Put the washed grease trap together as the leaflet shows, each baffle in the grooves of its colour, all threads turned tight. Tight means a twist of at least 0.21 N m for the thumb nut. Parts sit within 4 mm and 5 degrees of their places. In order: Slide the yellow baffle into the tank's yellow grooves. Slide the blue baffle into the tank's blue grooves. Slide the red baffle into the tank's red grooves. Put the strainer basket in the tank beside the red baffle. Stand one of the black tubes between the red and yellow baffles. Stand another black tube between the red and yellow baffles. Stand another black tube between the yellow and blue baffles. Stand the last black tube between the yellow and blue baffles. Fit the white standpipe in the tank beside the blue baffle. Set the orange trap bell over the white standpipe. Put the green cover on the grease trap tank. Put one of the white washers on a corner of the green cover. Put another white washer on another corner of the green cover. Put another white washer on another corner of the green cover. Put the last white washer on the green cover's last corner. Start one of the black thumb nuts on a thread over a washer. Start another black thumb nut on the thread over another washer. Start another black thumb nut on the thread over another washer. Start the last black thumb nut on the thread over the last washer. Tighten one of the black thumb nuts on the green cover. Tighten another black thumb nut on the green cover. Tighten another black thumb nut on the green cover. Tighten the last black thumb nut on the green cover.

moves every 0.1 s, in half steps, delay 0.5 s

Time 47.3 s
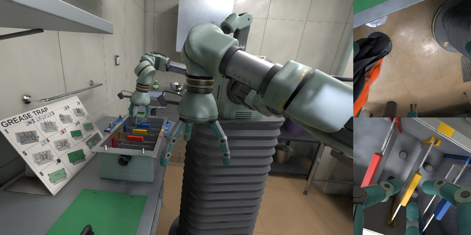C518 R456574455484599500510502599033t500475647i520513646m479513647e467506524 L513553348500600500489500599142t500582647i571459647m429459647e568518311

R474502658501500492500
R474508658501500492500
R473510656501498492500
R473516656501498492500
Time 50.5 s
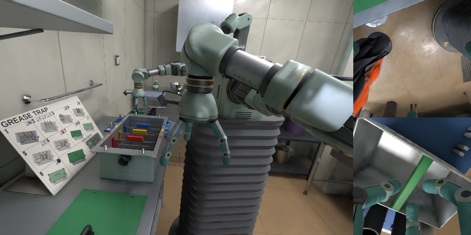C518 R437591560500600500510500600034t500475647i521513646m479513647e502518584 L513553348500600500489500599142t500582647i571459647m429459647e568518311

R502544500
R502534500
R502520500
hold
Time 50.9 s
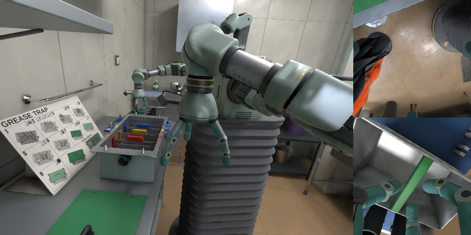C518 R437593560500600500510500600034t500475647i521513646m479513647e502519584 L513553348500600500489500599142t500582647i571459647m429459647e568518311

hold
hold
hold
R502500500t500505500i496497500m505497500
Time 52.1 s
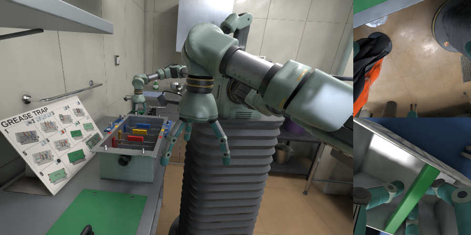C518 R437602560500600500510500600025t500480647i518510647m483510647e501523583 L513553348500600500489500599142t500582647i571459647m429459647e568518311

R500394484500510500500t500500499i495497500m506496499
R498372464500516500500i495496499m506495499
R499362443500522500500i494496499e486436482
R500366419500528500500i494496499
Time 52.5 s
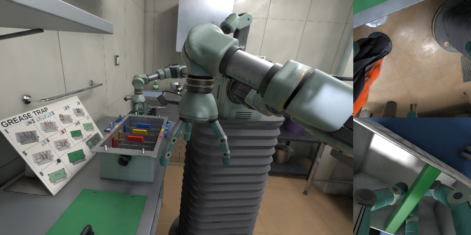C518 R437601560500600500510500600013t500486647i514508647m488507647e501522583 L513553348500600500489500599142t500582647i571459647m429459647e568518311

R500374403500534500500
R502390387500538500500t500509497i492495495m510493494
R503402377500540500500t500515493i485491489m518489488
R506418368500542500500t500520489i479487483m524486481
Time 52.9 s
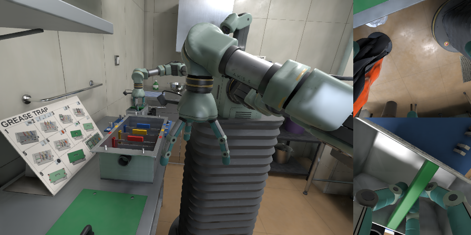C518 R437589558500600500513500599009t500484648i510506647m492506648e502517584 L512553348500600500489500599142t500582647i571459647m429459647e568518311

R511432360500546500500i480488484
R518446355500548500500i480488485
R524460352500550500500t500514493m522489484
R531474351500550500500
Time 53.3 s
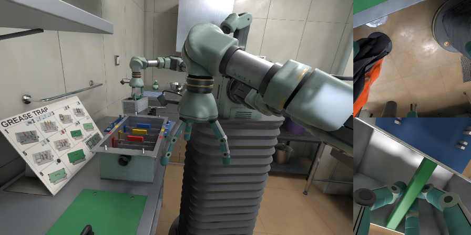C518 R436570545500600500529500596006t500483648i507505648m494504648e498508579 L513553348500600500489500599142t500582647i571459647m429459647e568518311

R535484351500552500500
R537494351498552500500
R540500352498554500500t500514492
R542506352498554500500
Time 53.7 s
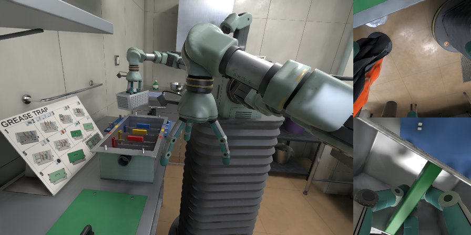C518 R437559525499600500550500586000t500490645i506501645m496501646e491502571 L513553348500600500489500599142t500582647i571459647m429459647e568518311

R542510352498554500500
R542510352500552500500
R542512352500550500500
R540508352500550500500
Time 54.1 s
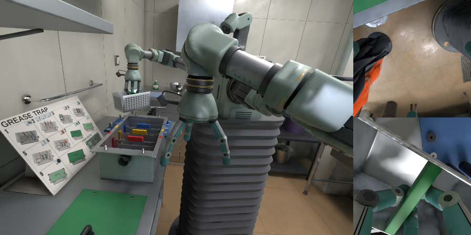C518 R441556502500600501571500570000t500490645i506501645m496501646e482500559 L513553348500600500489500599142t500582647i571459647m429459647e568518311

R539508352498548500500
R537506351498546500500
R535506351498542500500
R533506351498540500500
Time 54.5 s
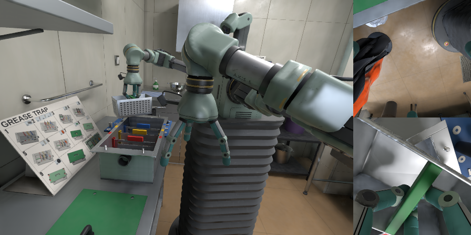C518 R446558479500600500588500548000t500490645i506501645m496501646e473502544 L513553347500600500489500599142t500582647i571459647m429459647e568518311

R531506351500536502500
R530508355500532502500
R529510365500528502500
R524510390498520500500
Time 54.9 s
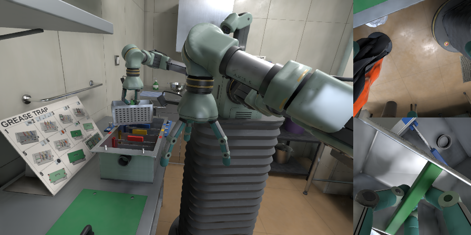C518 R452560456500600501597500524000t500490645i506501645m496501646e467504524 L513553347500600500489500599142t500582647i571459647m429459647e568518311

R518508420498514500500
R510504453m522490484
hold
hold
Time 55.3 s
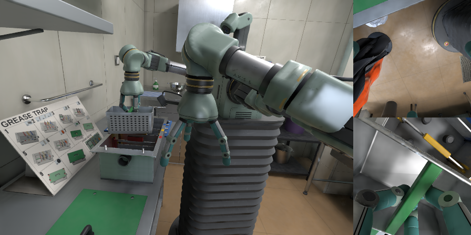C518 R456562433500600501600500505000t500490645i506501645m496501646e466506502 L513553347500600500489500599142t500582647i571459647m429459647e568518311

hold
hold
R504496500500500502500
hold
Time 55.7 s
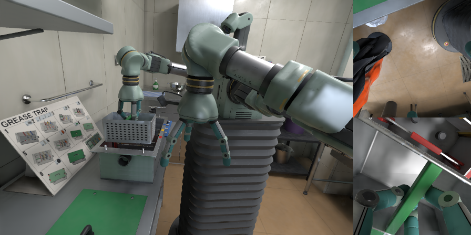C518 R458564417501600501600499495000t500490645i506501645m496501646e469508487 L513553347500600500489500599142t500582647i571459647m429459647e568518311

hold
hold
hold
R501494504
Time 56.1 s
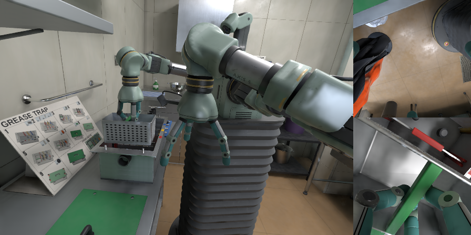C518 R458564416500600500600500495000t500490645i506501645m496501646e469508486 L513553348500600500489500599142t500582647i571459647m429459647e568518311

R501494506
R503494508
R503494508
hold
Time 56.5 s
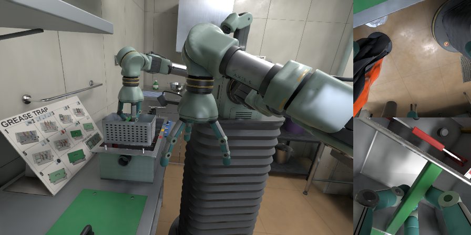C518 R459564416500600500600500495000t500490645i506501645m496501646e469508486 L513553347500600500489500599142t500582647i571459647m429459647e568518311

hold
hold
R502500498504500502500
R502508496505500505500
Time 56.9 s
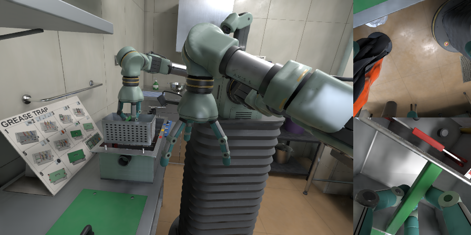C518 R458564416500600500600500495000t500490645i506501645m496501646e469508486 L513553347500600500489500599142t500582647i571459647m429459647e568518311

R503522494
R504536499
R504548500
R504556502
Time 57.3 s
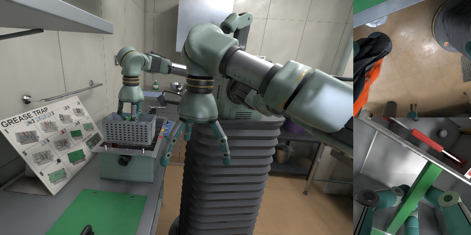C518 R458564417500600500600500495000t500490645i506501645m496501646e469508487 L513553347500600500489500599142t500582647i571459647m429459647e568518311

R502562502
R502572502
R502586502
R504602502e501580492 Le498500502
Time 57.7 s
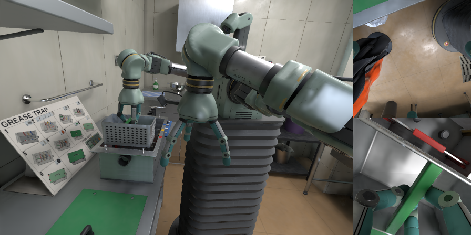C518 R458567416498600503600502495000t500490645i506501645m496501646e469509484 L513553347500600500489500599142t500582647i571459647m429459647e568518311

R504610502m523490484
R504608502
R504590502
R504566502m522489483
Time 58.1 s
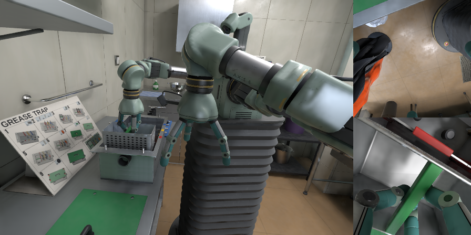C518 R458576416498600503600502495000t500490645i506501645m496501646e468515484 L513553347500600500489500599142t500582647i571459647m429459647e568518311

R504538502
hold
hold
hold
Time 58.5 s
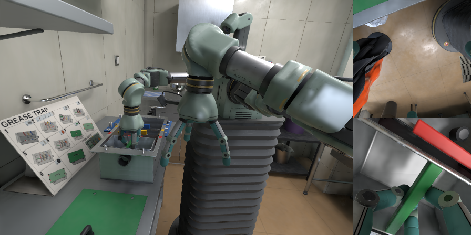C518 R458593416498600503600502495000t500490645i506501645m496501646e468527484 L513553347500600500489500599142t500582647i571459647m429459647e568518311

hold
Rm522489484
hold
hold
